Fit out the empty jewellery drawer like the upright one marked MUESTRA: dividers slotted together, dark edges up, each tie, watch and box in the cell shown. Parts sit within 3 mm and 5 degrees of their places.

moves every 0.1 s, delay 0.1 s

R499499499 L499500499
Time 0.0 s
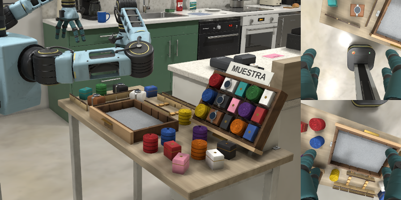C518 R478590632500600500420500561112t519434631i519566631m481566631r481434631e491568564 L411575702500600500580500439112t519566631i519434631m481434631r481566631e343553689

R499497499 L499497499
R499490499e500491501 L499490499e502491500
R499481499e500481501 L499480499e501481500
R499472499e500472501 L499471499e501472500
R499467499e500469502 L498467499e502469499
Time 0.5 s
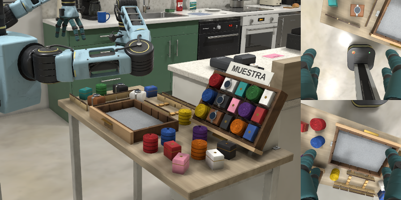C518 R478587632500600500420500561112t519434631i519566631m481566631r481434631e491565564 L411573702500600500580500439112t519566631i519434631m481434631r481566631e343551689

R499466499e499470503 L498466499e503469499
R499468500e499471503 L499468499e502471499
R499474500e500473501 L499474500e501473500
R499483500e500480500 L499483500e500480501
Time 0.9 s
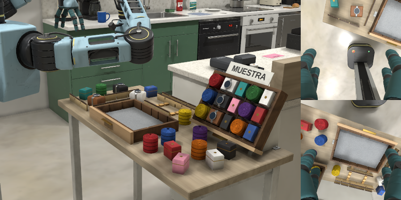C518 R478577632500600500420500561112t519434631i519566631m481566631r481434631e491555564 L411562702500600500580500439112t519566631i519434631m481434631r481566631e344541689

hold
hold
L499499499
hold
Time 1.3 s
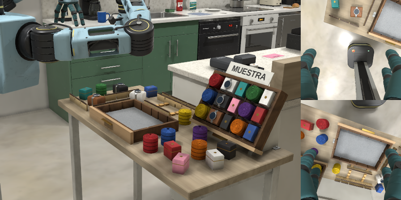C518 R478573632500600500420500560112t519434631i519566631m481566631r481434631e491550564 L411558703500600500580500439112t519566631i519434631m481434631r481566631e343536689

hold
hold
B503498498
B510495493
B519490487
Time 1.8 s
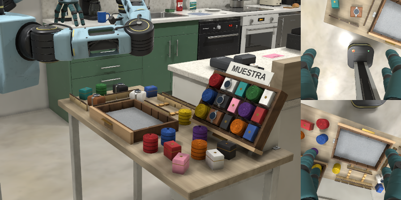C518 R478573632500600500421500561112t519434631i519566631m481566631r481434631e492550564 L411558702500600500579500439112t519566631i519434631m481434631r481566631e344536689

R503501500 B527485480
B535480475
B542476470
B548473466
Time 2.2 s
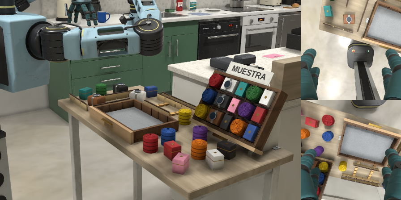C518 R492573631500600500424500565112t519434631i519566631m481566631r481434631e502550562 L429558705500600500576500435112t519566631i519434631m481434631r481566631e361536695

B551471463
B553469461
B554468460
B553469461
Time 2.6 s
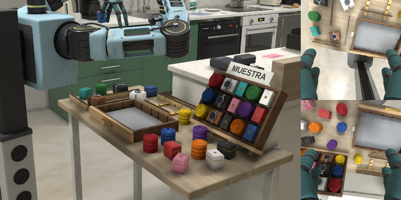C518 R520573626500600500431500572112t519434631i519566631m481566631r481434631e522550557 L464558707500600500569500428112t519566631i519434631m481434631r481566631e395536704

B551471463
B547473466
B542477470
B535481475
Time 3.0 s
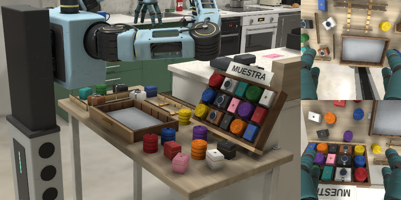C518 R548573618500600500439500579112t519434631i519566631m481566631r481434631e542550549 L501558704500600500561500421112t519566631i519434631m481434631r481566631e432536709

B527485481
B518490487
B509495493
hold
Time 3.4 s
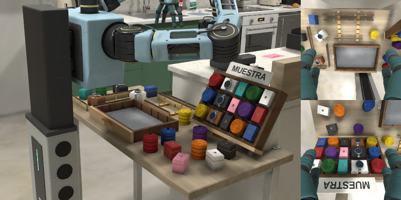C518 R562573613500600500444500583112t519434631i519566631m481566631r481434631e552550544 L520558701499600500556500417112t519566631i519434631m481434631r481566631e452536710

hold
hold
hold
hold
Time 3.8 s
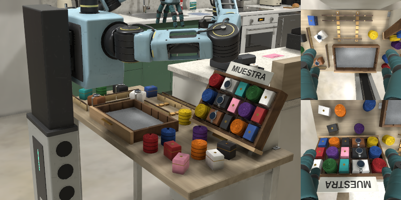C518 R562572612500600500444500583112t519434631i519566631m481566631r481434631e553550544 L521557701500600500556500417112t519566631i519434631m481434631r481566631e453536710

hold
hold
hold
R496507496t500508500i500492500m500492500r500508500e499499494 L492504501500497500500t500492500i500508500m500508500r500492500e494499503
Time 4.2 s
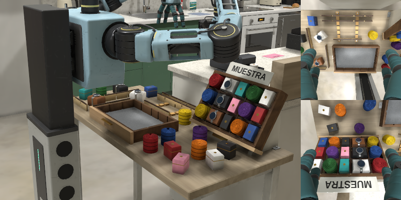C518 R563573612500600500444500583112t519434631i519566631m481566631r481434631e553550544 L522558701500600500556500417112t519566631i519434631m481434631r481566631e453536710

R494517492t500512500i500488500m500488500r500512500e497499485 L485510503500494500500t500488500i500512500m500512500r500488500e483497508
R490532485t500511500i500489500m500489500r500511500e494499473 L472519505500489500500t500488500i500512500m500512500r500488500e468501516
R486544479t500511499i500489499m500489499r500511499e491504465 L460525507500485500500t500489500i500511500m500511500r500489500
R482554473t500511500i500489500m500489500r500511500e489513461 L450532508500481500500t500489500i500511500m500511500r500489500
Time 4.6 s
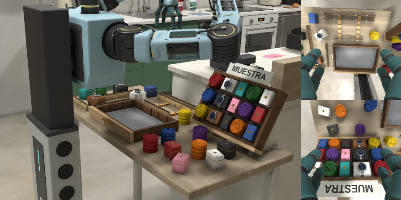C518 R562577610500600500444500583095t519445631i519556632m481556632r481444632e552550539 L519561702500600500560500420095t519555631i519444631m481444631r481556631e448535713

R480560470t500511500i500489500m500489500r500511500e487518460 L444536510499478500500t500489500i500511500m500511500r500489500
R480563469t500512500i500488500m500488500r500512500 L442538511499477500500t500489500i500511500m500511500r500489500
R480565469t500510500i500489500m500489500r500511500 L441540511499476501500t500489500i500511500m500511500r500489500
R480565469i500489500m500489500r500511500 L440540511499476501500t500489500i500511500m500511500r500489500
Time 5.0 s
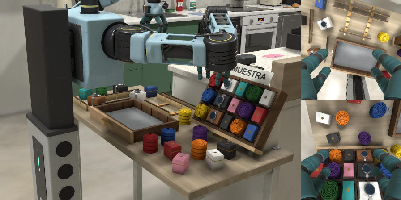C518 R556596601500600500444500583070t519458631i519544631m481544631r481456631e548555526 L502572705501600500577500436070t519542631i519456631m481456631r481544631e430541720

R480565469i500497500m500497500r500503500 L440540510499476501500t500488500i500511500m500511500r500489500
R480565469t500509499i500488499m500488499r500512499 L440539510500476501500t500488500i500512500m500512500r500488500
R481564471t500500499i500500499m500500499r500500499 L440539510500476501500t500487500i500512500m500512500r500488500
R484560476t500498500i500501500m500501500r500499500 L441539511500476501500t500489500i500513500m500513500r500487500
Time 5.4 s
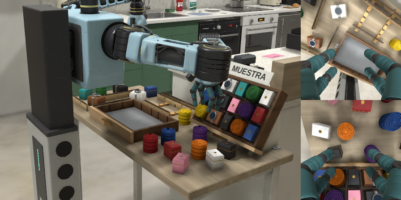C518 R550618592500600500444500583053t519466631i519535631m481535631r481465631e541560516 L483585709501600500591499459043t519528631i519468632m481468632r481532632e409548721

R488553481 L441539511500476501500t500494499i500511499m500511499r500488499
R492541487 L441539511500476501500t500496499i500506499m500506499r500494499
R495529493 L441540510500477501500t500496499i500504499m500504499r500496499
R497517496 L441539510500477501500t500491497i500512496m500512496r500488496
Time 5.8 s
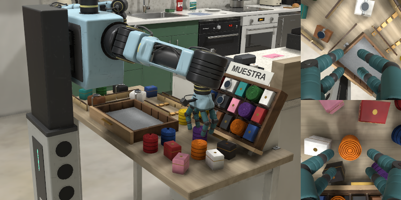C518 R545636585500600500444500583055t519464631i519535631m481535631r481465631e537563511 L464598713500600500599500485020t519518631i519481631m481481631r481519631e388554714

Re500502501 L441539510500477500500t500497499i500506498m500506498r500494498e449506457
L441538510500476500500t500492497i500514495m500514495r500486495
L442539510500476500500t500505502i500496502m500496502r500505502
R500499500 L442539510500476501500i500494503m500494503
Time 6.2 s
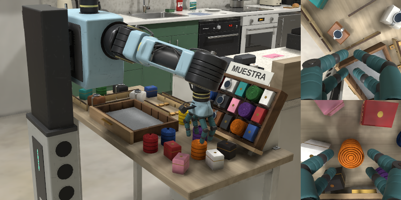C518 R545641584500600500444500583055t519464631i519535631m481535631r481465631e537564511 L447609716500600500600500508007t519512629i519488629m481488629r481511629e370556701

L442539511500477501500
L444540510501478501500e477497461
L447542509501479501500e482498467
L455541507501482500500e488500476
